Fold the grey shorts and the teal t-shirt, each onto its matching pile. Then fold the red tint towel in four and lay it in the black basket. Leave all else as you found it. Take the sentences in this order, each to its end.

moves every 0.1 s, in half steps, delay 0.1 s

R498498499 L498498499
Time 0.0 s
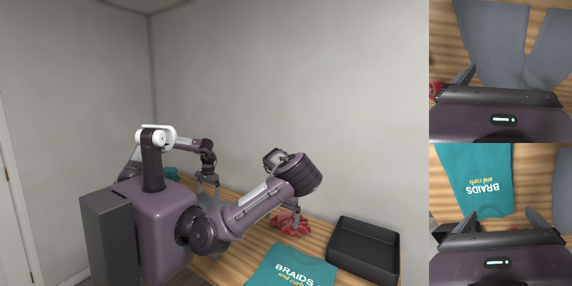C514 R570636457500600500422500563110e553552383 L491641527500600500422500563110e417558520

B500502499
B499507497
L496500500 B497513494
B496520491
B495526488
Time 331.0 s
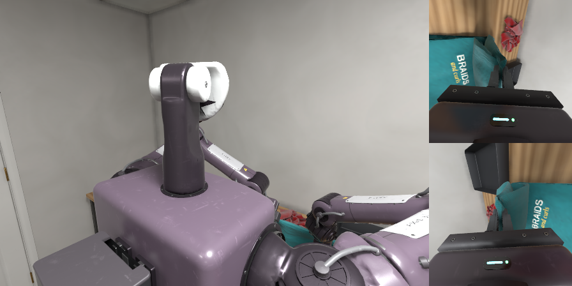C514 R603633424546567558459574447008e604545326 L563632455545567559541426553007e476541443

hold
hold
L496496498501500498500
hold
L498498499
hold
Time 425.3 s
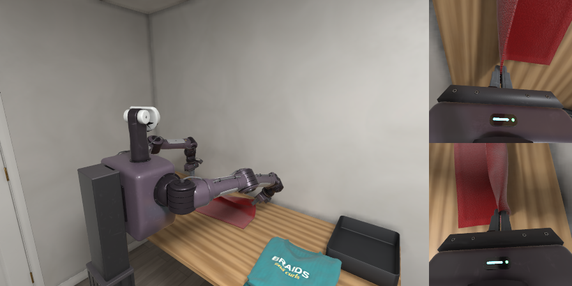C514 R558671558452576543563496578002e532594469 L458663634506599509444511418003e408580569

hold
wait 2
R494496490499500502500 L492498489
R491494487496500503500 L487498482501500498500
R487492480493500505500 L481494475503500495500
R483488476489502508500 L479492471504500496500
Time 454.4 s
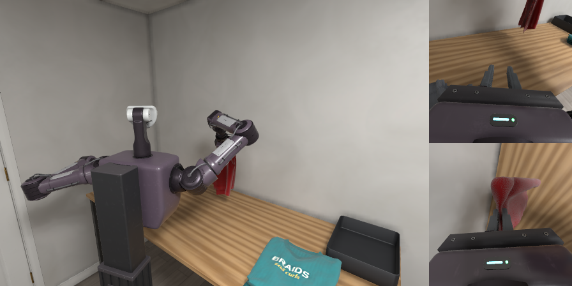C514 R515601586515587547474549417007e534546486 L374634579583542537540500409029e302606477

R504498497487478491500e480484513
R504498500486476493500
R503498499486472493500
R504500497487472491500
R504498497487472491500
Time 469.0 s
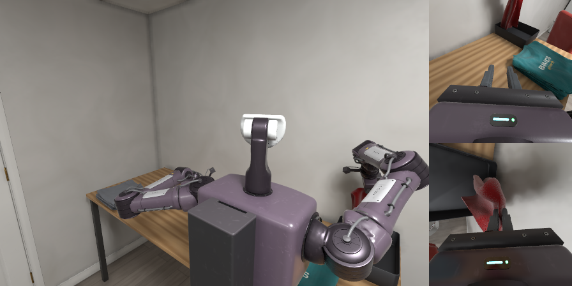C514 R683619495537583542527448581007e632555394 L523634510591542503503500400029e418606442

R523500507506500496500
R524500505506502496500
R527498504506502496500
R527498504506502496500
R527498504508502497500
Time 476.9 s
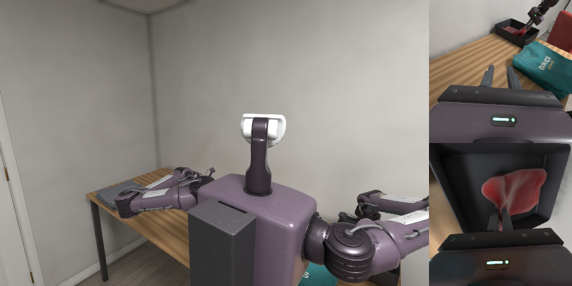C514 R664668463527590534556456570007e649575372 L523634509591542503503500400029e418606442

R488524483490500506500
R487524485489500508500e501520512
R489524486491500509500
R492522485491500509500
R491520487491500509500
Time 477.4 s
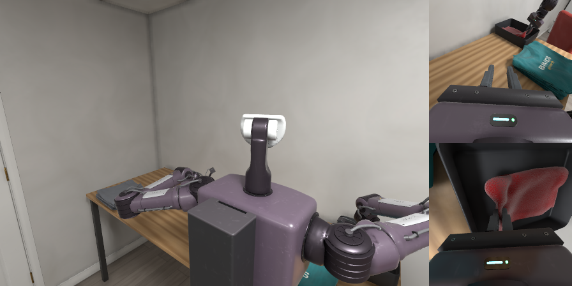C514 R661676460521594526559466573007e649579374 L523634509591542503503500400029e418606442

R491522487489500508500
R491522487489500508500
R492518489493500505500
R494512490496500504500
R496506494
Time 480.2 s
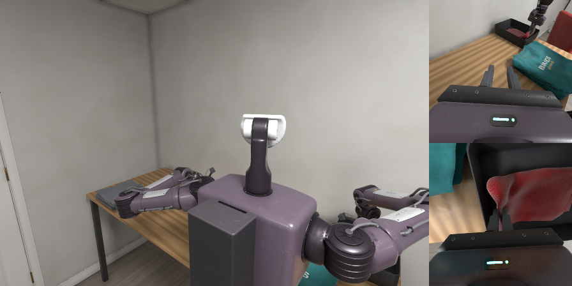C514 R656673454506600507562490577007e647576380 L523634510591542503503500400029e418606442

R516458517518500487500
R516458517518502487500
R516460517519502485500
R516462517519500485500
R516462517519498485500
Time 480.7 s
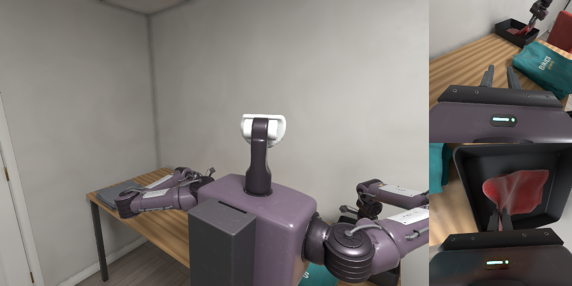C514 R661662459519595523561470574007e648573372 L523634509591542503503500400029e418606442

R515462519519498485500
R515462519519498485500
R515460519521498484500
R513462518521498484500
R513464518521496484500
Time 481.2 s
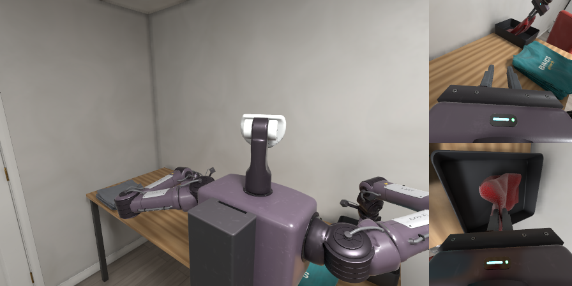C514 R665653465530587538554451568007e649571365 L523634509591542503503500400029e418606442

R513462520521496484500
R513464518519498485500
R513466518519498485500
R512468517521496484500
R512468517521496484500
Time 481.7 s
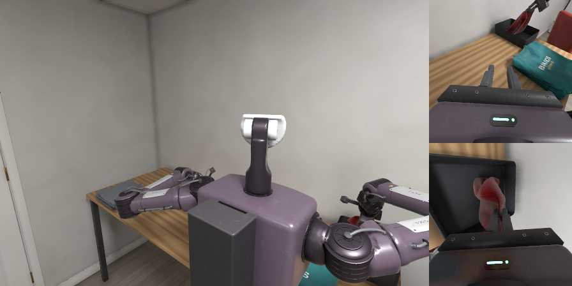C514 R669642471541572556543431557007e649572360 L523634509591542503503500400029e418606442

R511470514521498486500e500502487
R508474515521496486500
R508476515521496484500
R507478513521496486500
R507478513521494486500
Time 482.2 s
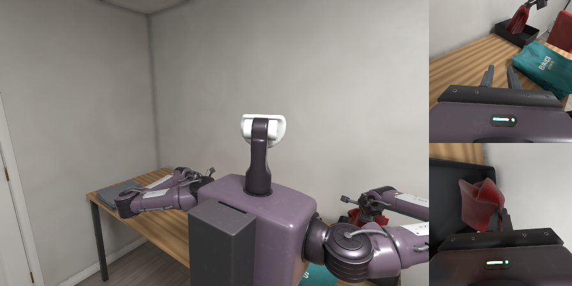C514 R672635476548554570531416544007e650574355 L523634509591542503503500400029e418606442

R508480511522494487500
R506482510522496487500
R506480510522496487500
R504480511522494487500
R504482509521494486500
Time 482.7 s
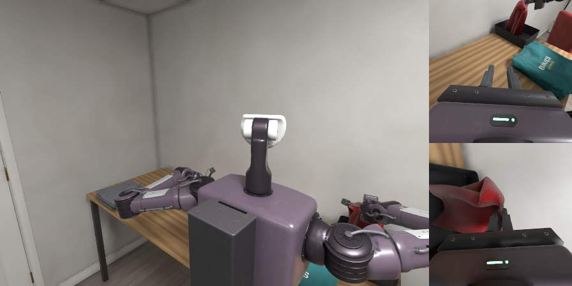C514 R673630480550535579520406529007e650578351 L523634509591542503503500400029e418606442

R504480509523496485500
R504480509522496487500e503510517
R503484508517496488500e502496523
R502484505513496491500e500484527
hold
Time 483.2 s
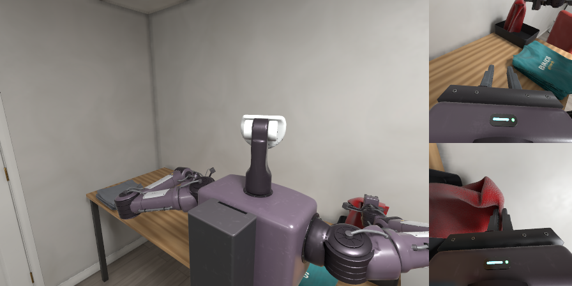C514 R675626483549514586507401512007e651580354 L523634509591542503503500400029e418607442

hold
R499498497503500499500
hold
hold
hold
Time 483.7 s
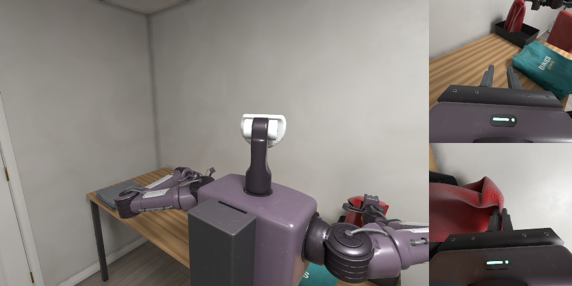C514 R675624483548509587504400507007e651579356 L523634509591542503503500400029e418606442

R499498497
hold
hold
hold
hold
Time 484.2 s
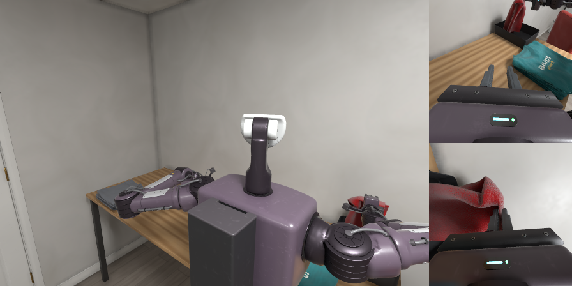C514 R675625483548508587504400507007e651579356 L523634509591542503503500400029e418606442

hold
hold
hold
hold
hold
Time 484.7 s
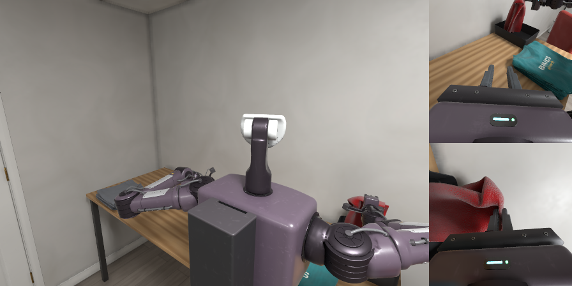C514 R675625483548508587504400507007e651579356 L523634509591542503503500400029e418606442

hold
hold
hold
hold
hold
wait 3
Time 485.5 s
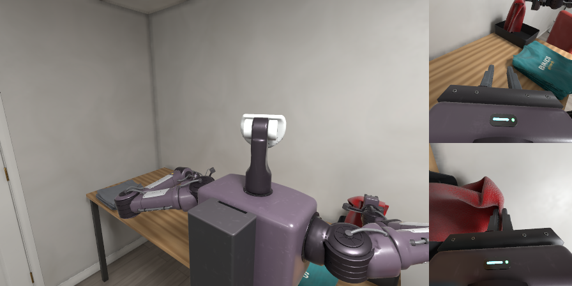C514 R675625483548508587504400507007e651579356 L523634509591542503503500400029e418606442

hold
hold
hold
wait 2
R498488495496500503500
R496476489491500504500
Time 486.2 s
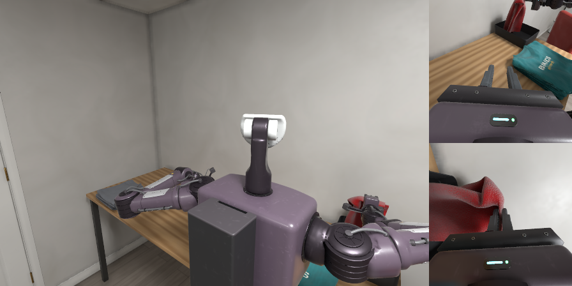C514 R675625483548508587504400507007e651579356 L523634509591542503503500400029e418606442

R495462484487500507500
R494452481481500511500
R494446481479500512500
R492446480479500512500
R493450479479500512500
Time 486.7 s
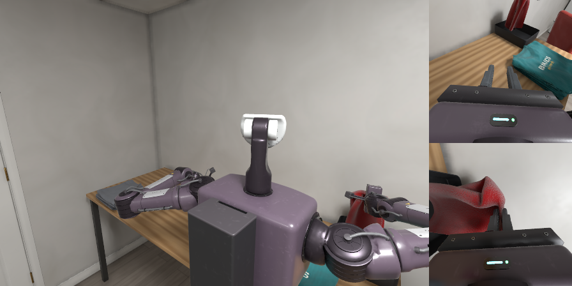C514 R674614480547525585512403522006e648572347 L523634509591542503503500400029e418606442

R493454479479500512500
R494460477479502512500e487458504
R491466473476502513500e487458509
R487474471476500513500
R487484469479498512500
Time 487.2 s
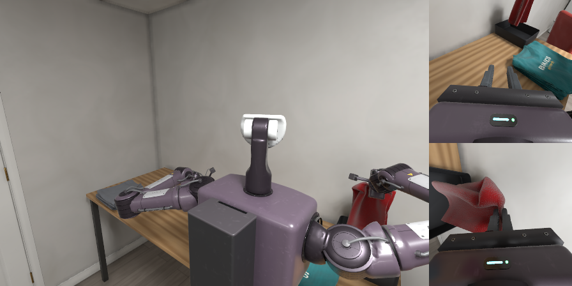C514 R672603475544544579521410538006e645563345 L523634509591542503503500400029e418606442

R483488462479498512500
R479490458479498512500
R475492452479496512500
R472492448479496512500
R470492447479496512500
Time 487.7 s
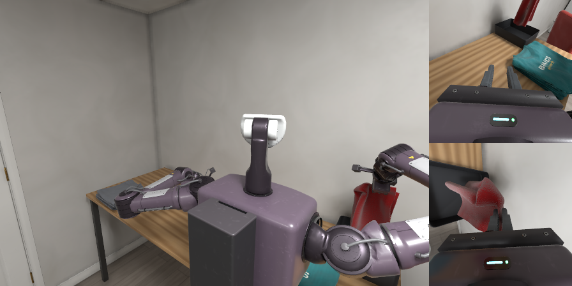C514 R667599464535565567530424558006e643558343 L523634509591542503503500400029e418606442

R467496445477496511500
R467498445477496511500e487478496
R467498445479496512500
R469500446479496510500
R470502449479496510500
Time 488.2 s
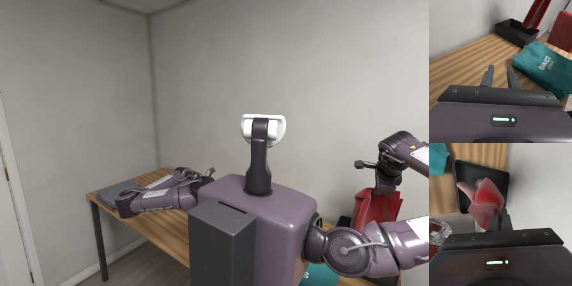C514 R658598449526581553535441573006e640555339 L523634509591542503503500400029e418606442

R469506451482496509500
R468508453482496509500
R468510453482496509500
R467512454483496507500e492488498
R468512453483494507500e487482496
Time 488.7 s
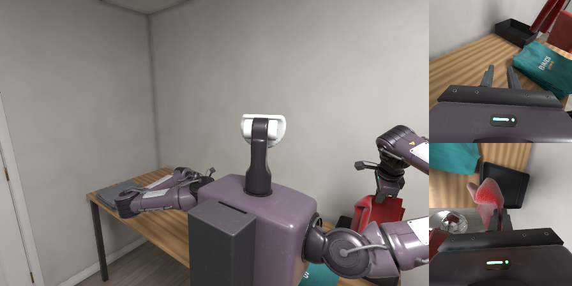C514 R650600436517590539536457583006e638554337 L523634509591542503503500400029e418606442

R468510453483494507500e488484496
R474510462486496506500e490486497
R482506473491498504500e489486499
R490502484495500502500
R496500494497500501500
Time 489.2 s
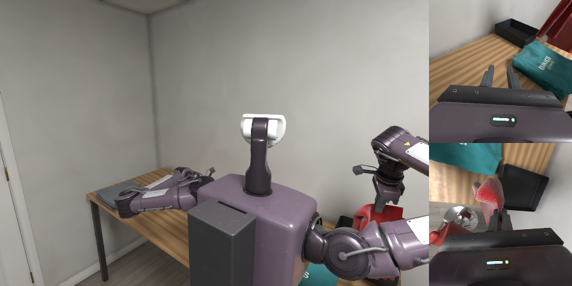C514 R643603425511596527534471589006e635550334 L523634509591542503503500400029e418606442

hold
R499500497497500501500
R500498496
hold
hold
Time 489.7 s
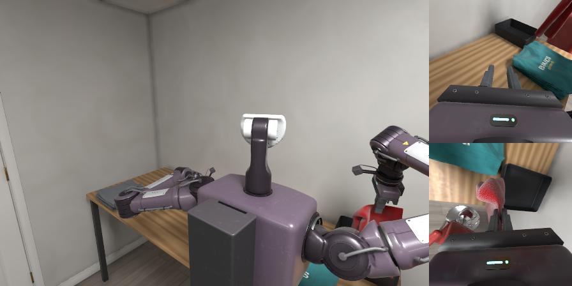C514 R642603425510596525535472590006e635550334 L523634509591542503503500400029e418606442

hold
hold
hold
hold
hold
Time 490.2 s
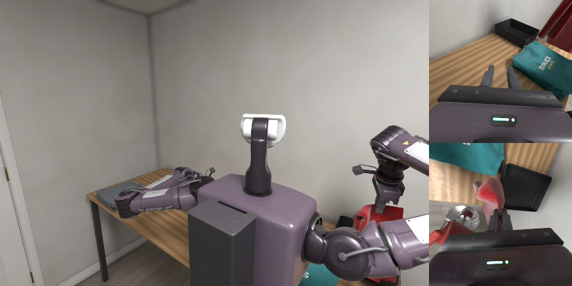C514 R642603425510596526535472590006e635550334 L523634509591542503503500400029e418606442

hold
hold
hold
hold
hold
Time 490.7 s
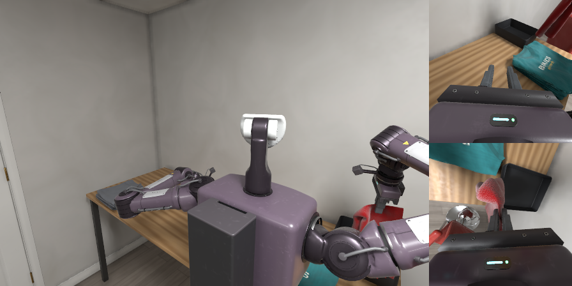C514 R642603425510596526535472590006e635550334 L523634509591542503503500400029e418606442

hold
hold
hold
hold
hold
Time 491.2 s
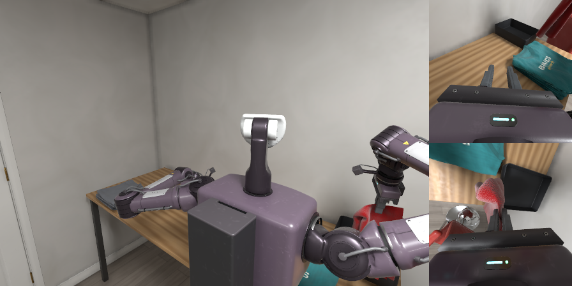C514 R642603425510596526535472590006e635550334 L523634509591542503503500400029e418606442

hold
hold
hold
hold
hold
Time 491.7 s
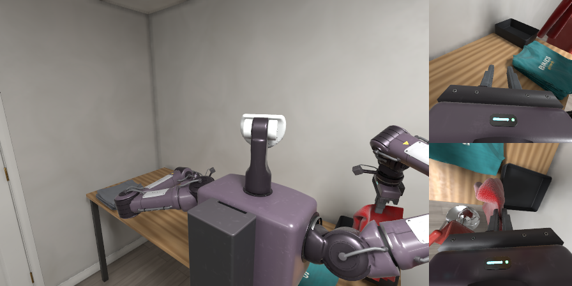C514 R642603425510596526535472590006e635550334 L523634509591542503503500400029e418606442

hold
R499508497497502501500
R499516497496504503500
R500526496494504504500
R500534491494506504500
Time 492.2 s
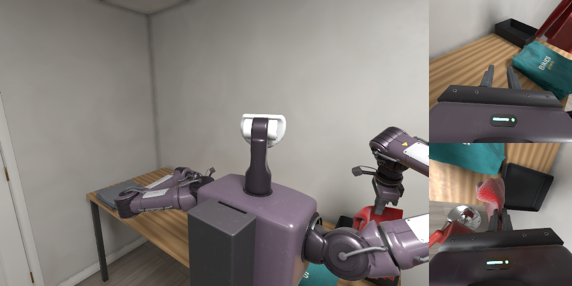C514 R642604425510596524536473590006e636550335 L523634509591542503503500400029e418606442

R500536491493508505500
R499534493491508504500
R500534496492508503500
R500534496494510504500
R502532496493508505500
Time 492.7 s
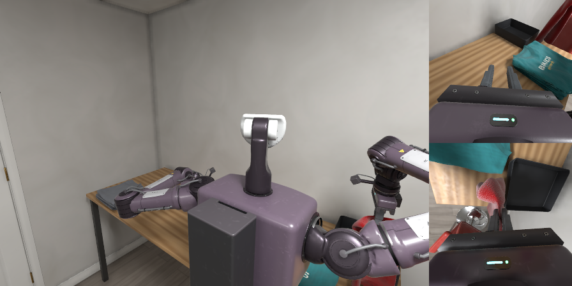C514 R643615424508598517543482588006e638551338 L523634509591542503503500400029e418606442

R504530500493506505500e502494523
R509528509494508504500
R514524516494508504500
R516520517494506504500
R518516518495504502500
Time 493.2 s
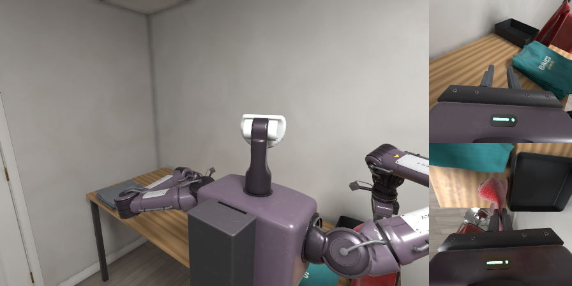C514 R644623425505599510549488586006e639550345 L523634509591542503503500400029e418606442

R520510519496504503500
R521506521499506502500
R521504521499506502500
R521504524497504501500
R523504525497504501500
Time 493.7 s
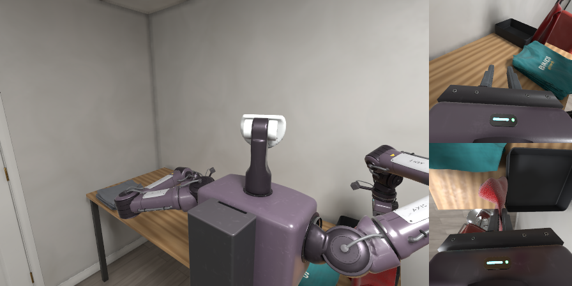C514 R650627432503600506554493584006e639549354 L523634509591542503503500400029e418606442

R523502525500506500500
R521504524500506500500
R521506524
R521506524499504502500
R521506524500504500500
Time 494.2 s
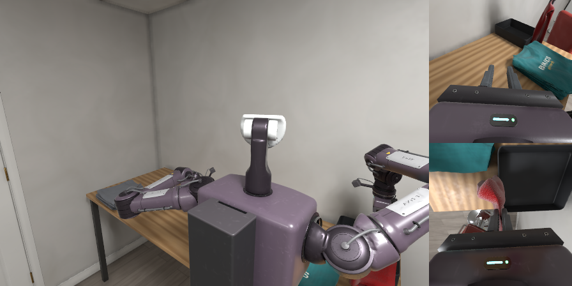C514 R657628440503600505557494582006e639549364 L523634509591542503503500400029e418606442

R520508523501504498500
R520510523500506500500
R519508525
R519508525500504500500
R515508519
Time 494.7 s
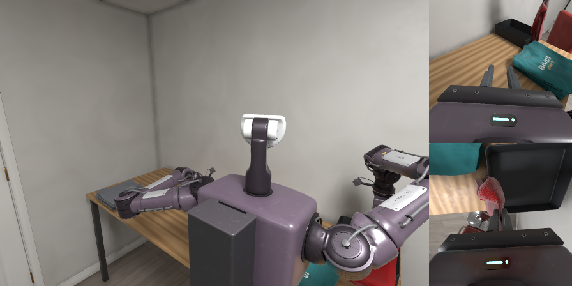C514 R662631448503600504560495580006e639551374 L523634509591542503503500400029e418606442

R510504512
R505500503501502498500
hold
hold
hold
